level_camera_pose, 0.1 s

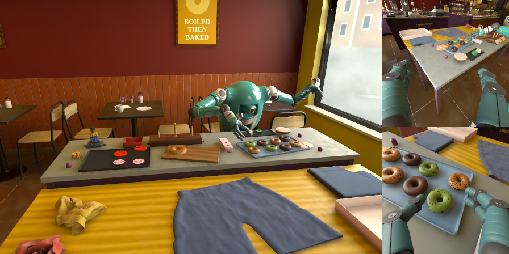R 348 584 1495, 53 57 -63, -71 -11 -70, 77, tips 0 -48 146, 12 46 147, -12 46 147. L 942 425 1954, -47 32 -82, -87 -1 49, 126, tips 0 75 145, 12 -74 147, -12 -74 147. Base. Camera 1514, 0 33 94, 100 0 0
R587646624553557437429489430077t500500500i500500500m500500500 L736606738453532418413499549126t500500500i500500500m500500500 B500500500

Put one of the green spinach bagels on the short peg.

R591649624553557437430488430077t500501500
